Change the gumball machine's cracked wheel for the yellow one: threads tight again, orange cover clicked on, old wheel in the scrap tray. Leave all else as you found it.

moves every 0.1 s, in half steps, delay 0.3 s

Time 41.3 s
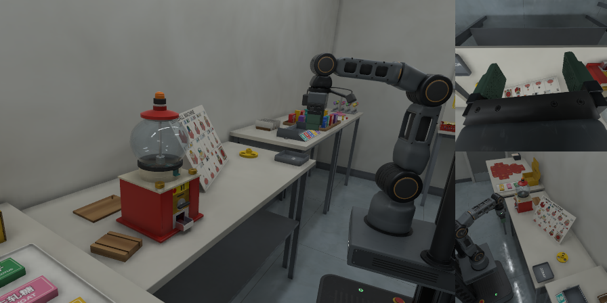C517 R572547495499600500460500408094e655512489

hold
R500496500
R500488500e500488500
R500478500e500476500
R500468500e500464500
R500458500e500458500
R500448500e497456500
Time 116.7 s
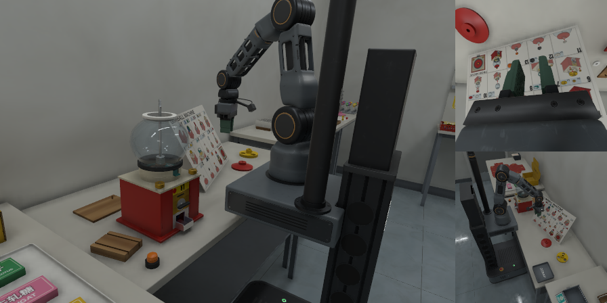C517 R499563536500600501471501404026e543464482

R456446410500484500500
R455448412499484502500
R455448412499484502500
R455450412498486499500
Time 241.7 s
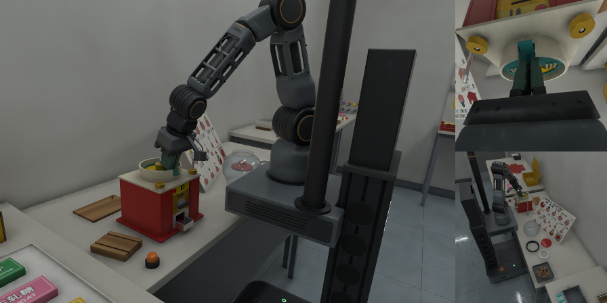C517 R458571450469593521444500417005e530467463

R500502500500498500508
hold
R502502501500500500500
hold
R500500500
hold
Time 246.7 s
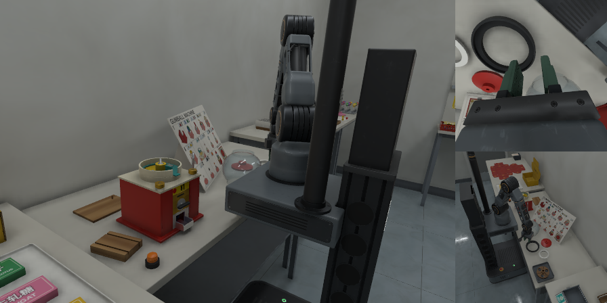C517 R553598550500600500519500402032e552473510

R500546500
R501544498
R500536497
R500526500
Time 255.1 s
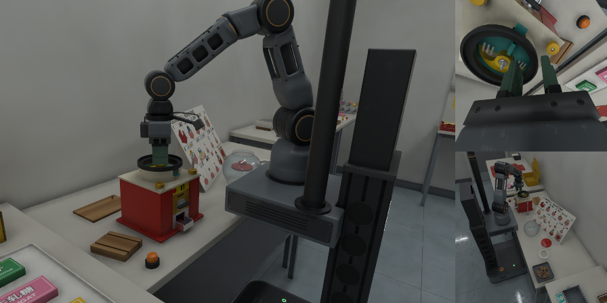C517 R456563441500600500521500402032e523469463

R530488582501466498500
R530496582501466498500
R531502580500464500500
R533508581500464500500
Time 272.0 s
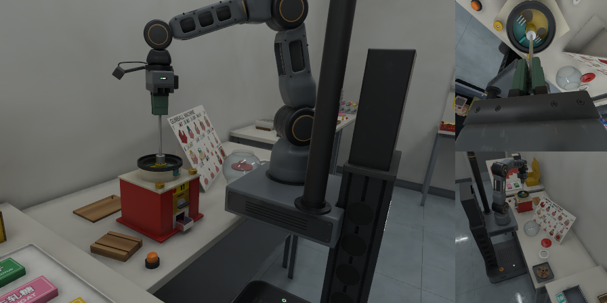C517 R453535454500600500460500592008e534465469

R500498500500500500509
hold
hold
R500500500500492500500
R500500500500454500500
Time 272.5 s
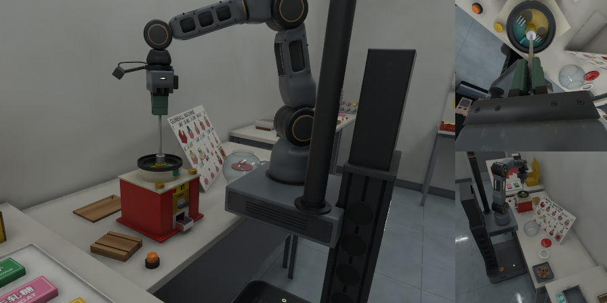C517 R453535454500600500462500592008e534465469

R500500500500412500500
R500500500500390500500
R500500500500386500500
R502500501500384497500
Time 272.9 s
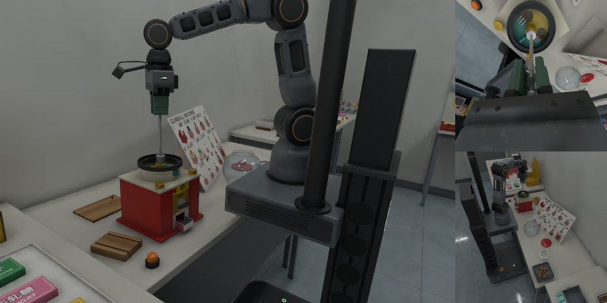C517 R453535454500600500450500586017e534465469

R502500501500386497500
R500500500500386500500
R500500500499384502500
R500500500498384499500
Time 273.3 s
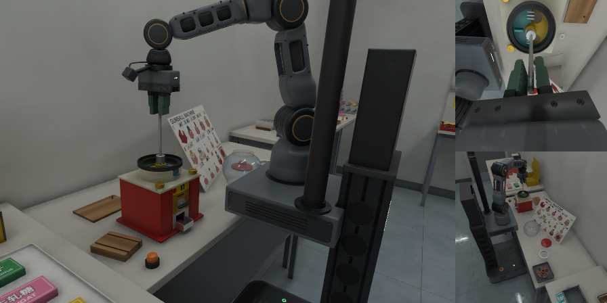C517 R453535454500600500403500523017e534465469

R500500500498386499500
R500500500500384500500
R500500500500386500500
R500500500500386500500
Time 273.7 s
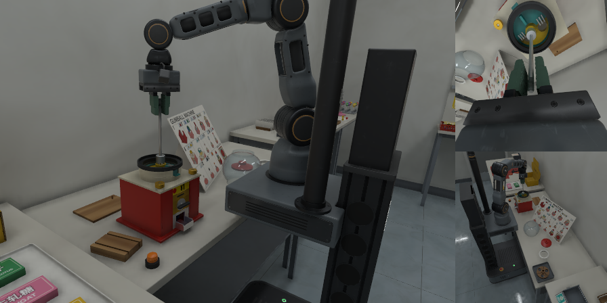C517 R453535454500600500418500443017e534465469

R500500500498384499500
R502498501498386499500
R500500500500386500500
R500500500500386500500
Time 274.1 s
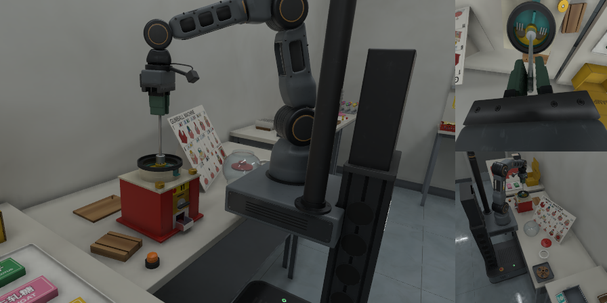C517 R453535454500600500488500401017e534465469

R500500500500386500500
R500500500500386500500
R500500500500384500500
R500500500500386500500
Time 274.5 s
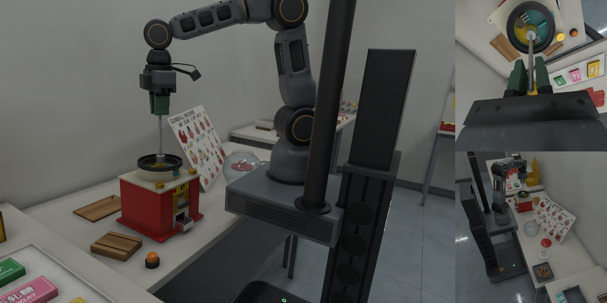C517 R453535454500600500566500425017e534465469

R500500500498386499500
R500500500498384499500
R500500500500384500500
R500498500500384500500
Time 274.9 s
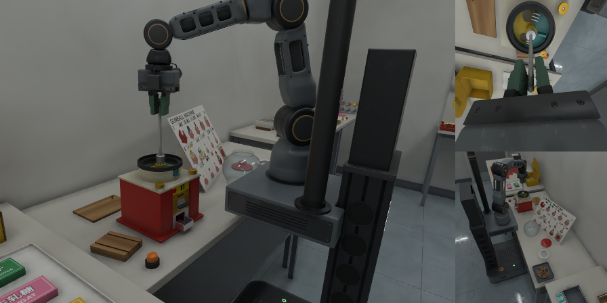C517 R453535454500600500600500498017e534465469

R500498500500384500500
R499500502500388500500
R502500501500392500500
R502500501498430499500
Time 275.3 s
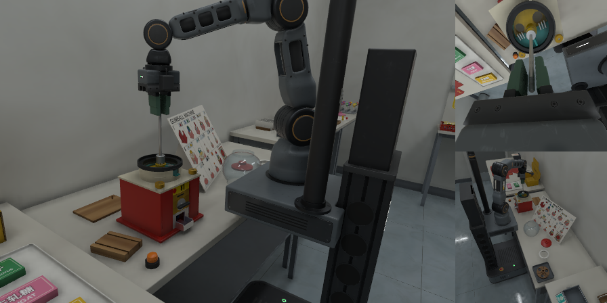C517 R453535453500600500568500574017e534465469

R500500500
hold
R500500500500500500484
hold
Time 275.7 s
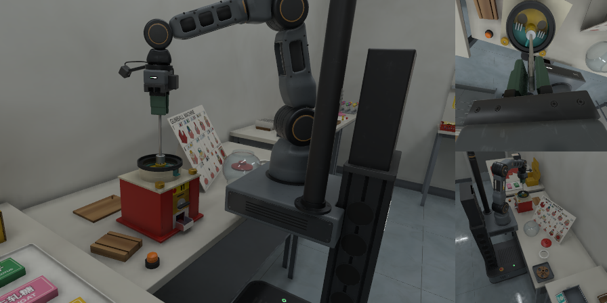C517 R453535454500600500504500600017e534465469

hold
hold
hold
hold
R500500500500508500500
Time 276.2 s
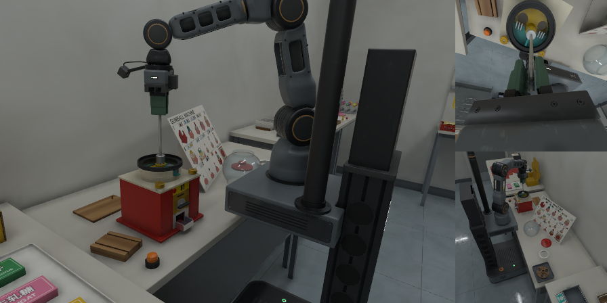C517 R453535454500600500502500600012e534465469

R500500500502548501500
R500500500502590501500
R500500500502610501500
R500500500502612501500
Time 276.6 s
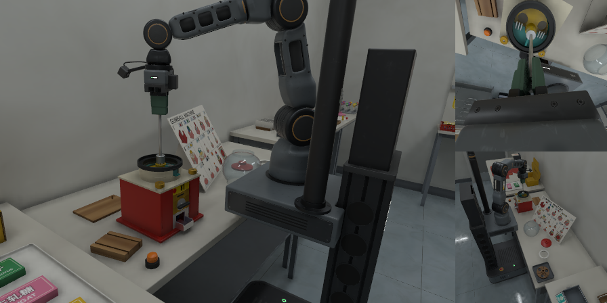C517 R453535454500600500504500600008e534465469

R500500500502614501500
R500500500503614500500
R500500500503616500500
R500500500503616500500
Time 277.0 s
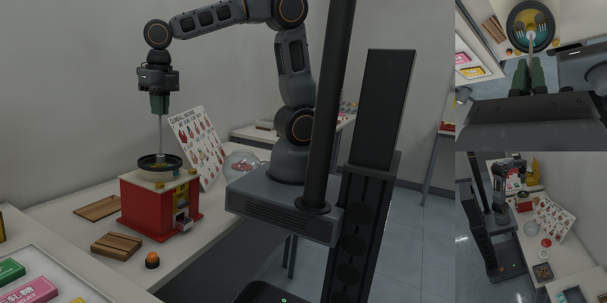C517 R453535454500600499570500572008e534465469

R500500500503614500500
R500500500503614500500
R500500500501616498500
R500500500501616498500
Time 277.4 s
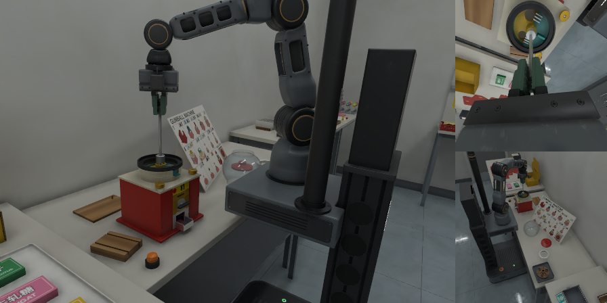C517 R453535454500600499600500496008e534465469

R500500500501616498500
R500500500501614498500
R500498500501614498500
R500498500501616498500
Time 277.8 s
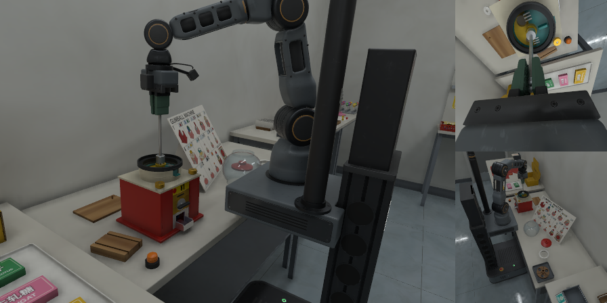C517 R453535454499600500564500423008e534465469

R500498500501614498500
R500498500501614498500
R500498500501616498500
R500498500500616500500
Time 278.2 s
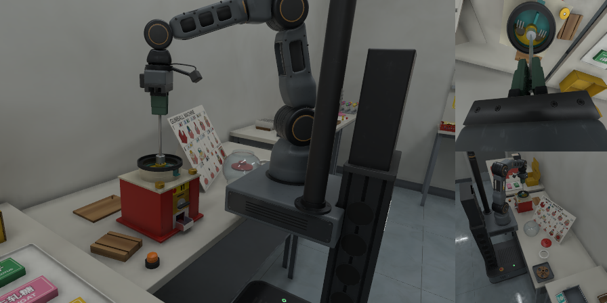C517 R453535454499600500486500401008e534465469

R500498500500616500500
R500498500501616498500
R500498500501614498500
R500498500503614500500
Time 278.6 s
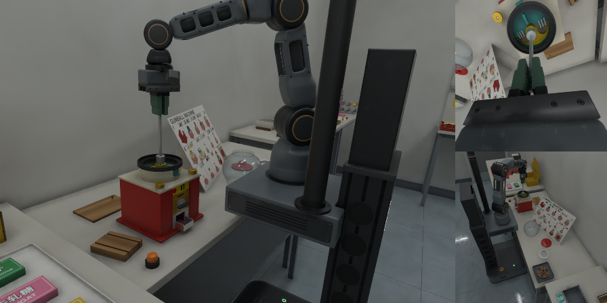C517 R453535454500600500417499444008e534465469

R500498500503616500500
R500498500501616498500
R500498500500616500500
R500498500500606500500
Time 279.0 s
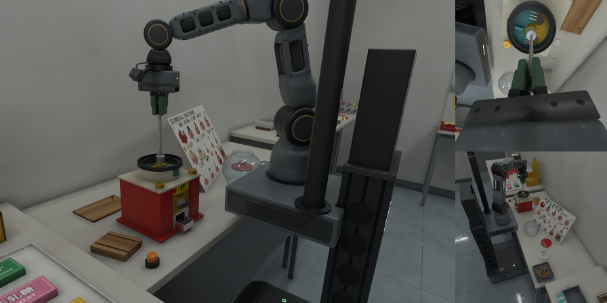C517 R453535454500600500403500524008e534465469

R500498500501568498500
R500498500501526498500
hold
hold
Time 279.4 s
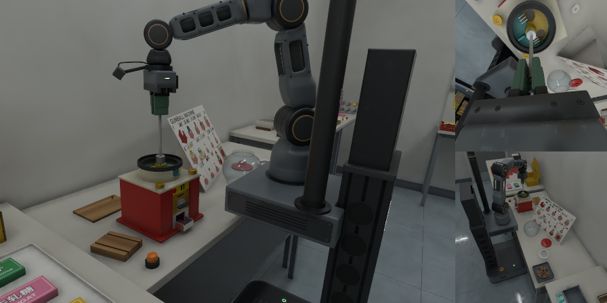C517 R453535454500600500451500587008e534465469

R500498500500500500510
R500498500500500500509
hold
hold
R500500500501492498500
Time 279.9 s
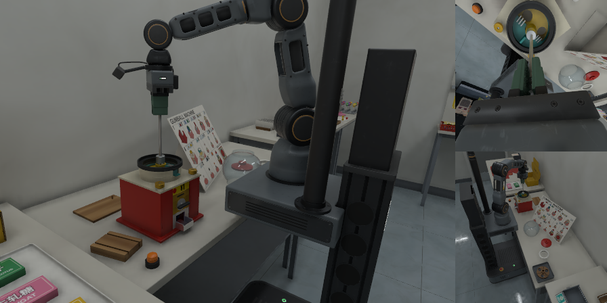C517 R453535454500600500462500592008e534465469

R500500500500456500500
R500500500500418500500
R502500501500398500500
R500500500498394499500
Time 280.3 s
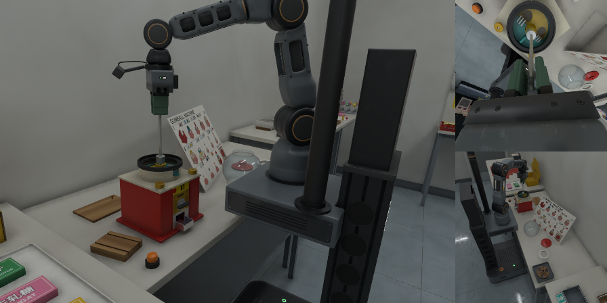C517 R453535454500600500460500592017e533465469

R500500500498394499500
R500500500500394500500
R502500501500394500500
R500500500500392500500
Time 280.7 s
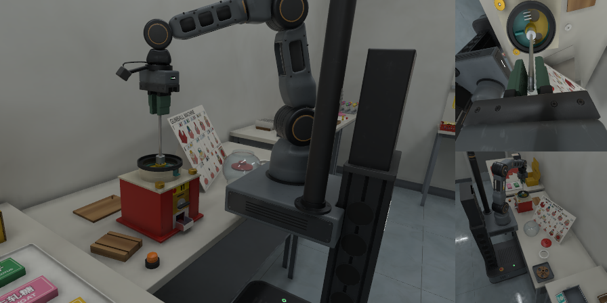C517 R453535454500600500412500547017e534465469

R500500500498392499500
R500500500498394499500
R500500500500394500500
R500500500500392500500
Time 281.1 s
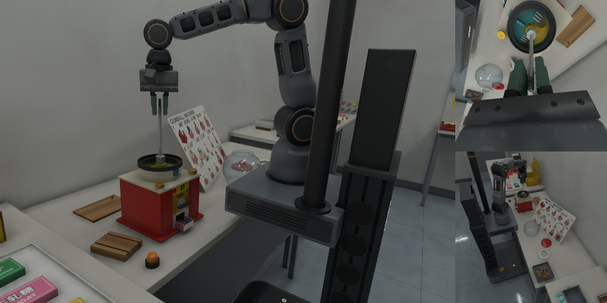C517 R453535454500600500404500471017e534465469

R500500500500394500500
R500500500498394499500
R500500500498392499500
R500500500500392500500
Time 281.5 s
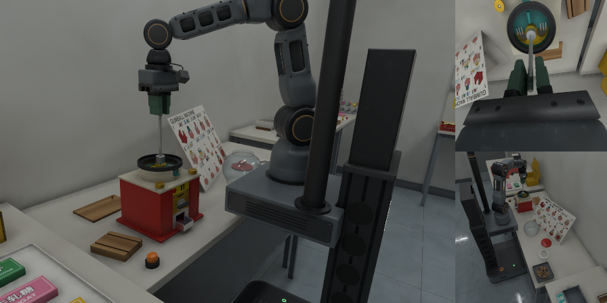C517 R453535454500600500453500412017e534465469

R500500500500392500500
R502498501500394500500
R500500500500392500500
R500500500500392500500
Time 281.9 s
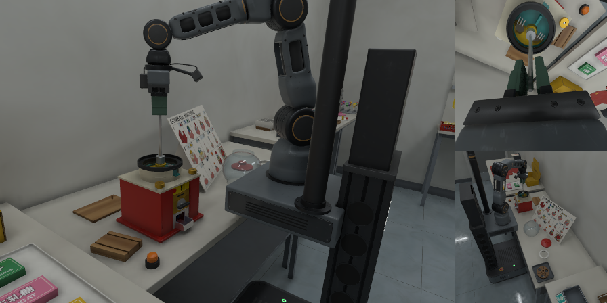C517 R453535454500600500529500404017e534465469

R500500500498394499500
R500500500498392499500
R500500500500392500500
R500500500500394500500
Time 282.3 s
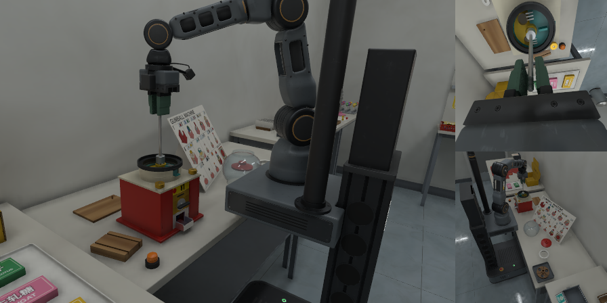C517 R453535453500600500588500452017e534465469

R500500500500392500500
R499500502500392500500
R500500500500394500500
R502498501498392499500
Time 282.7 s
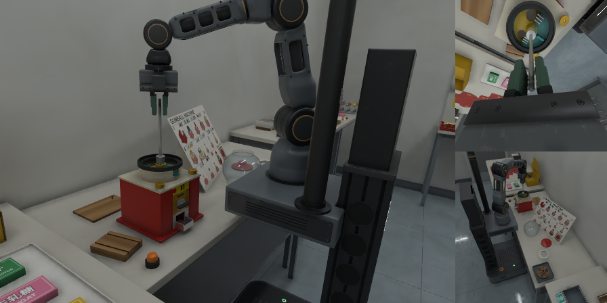C517 R453535453500600500596500528017e534465469

R502498501498394499500
R500500500500400500500
R500500500500436500500
R500500500
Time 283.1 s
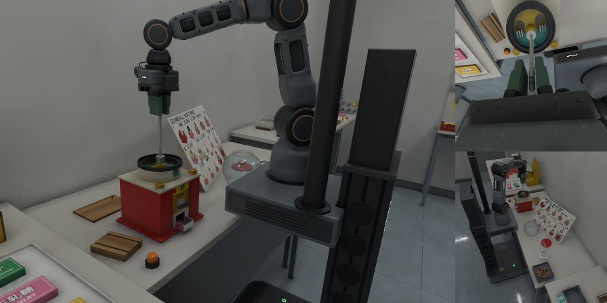C517 R453535454500600500549500587017e534465469

hold
R500500500500500500500
hold
hold
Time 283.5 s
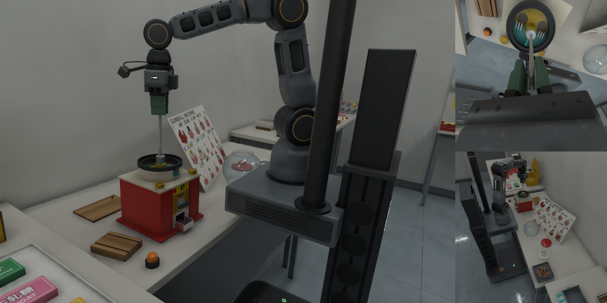C517 R453535454500600500502500600017e534465469

R500500500500500500484
hold
hold
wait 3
R500500500500508500500
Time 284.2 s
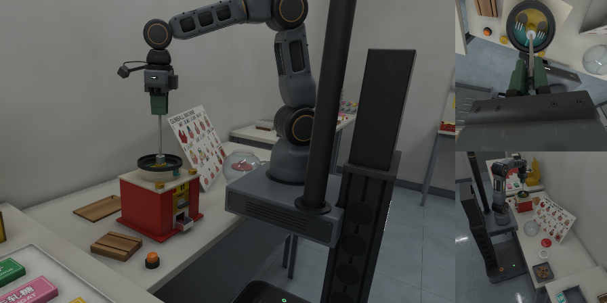C517 R453535454500600500502500600009e534465469

R500500500500548500500
R500500500502590501500
R500500500502610501500
R500500500502612501500
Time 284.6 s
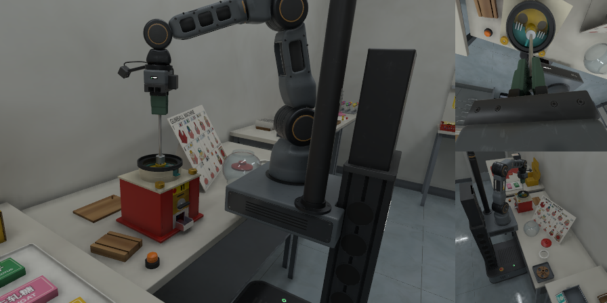C517 R453535454500600500508500600008e534465469

R500500500502614501500
R500500500503616500500
R500500500503616500500
R500500500503614500500
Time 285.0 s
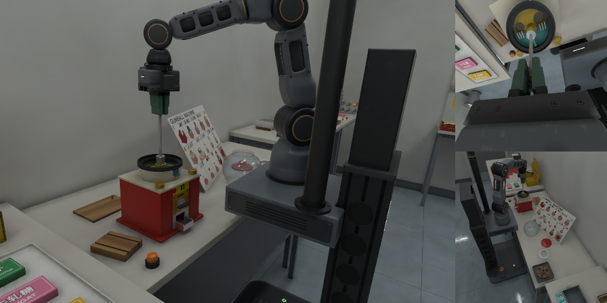C517 R453535454500600499576501565008e534465469

R500500500503616500500
R500500500501616498500
R500500500500616500500
R500500500500616500500
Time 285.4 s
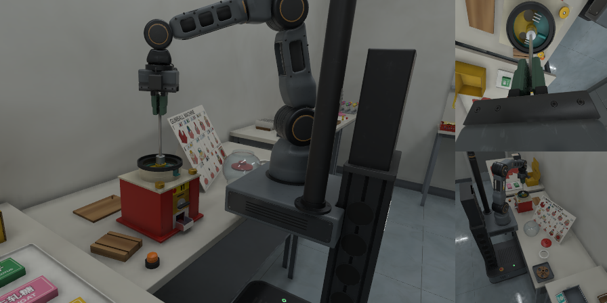C517 R453535454500600500599500487008e534465469

R498500499501616498500
R500500500501614498500
R500500500500614500500
R500500500502616501500
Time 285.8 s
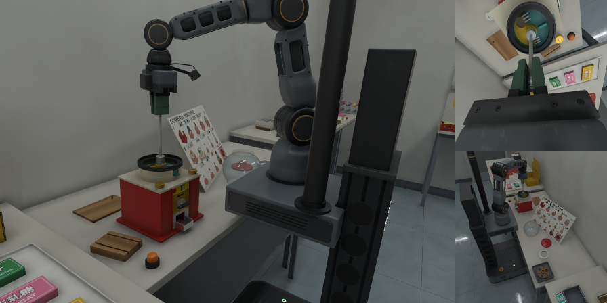C517 R453535454500600500556500417008e534465469

R500498500502614501500
R500498500502616501500
R500498500502614501500
R500498500502614501500
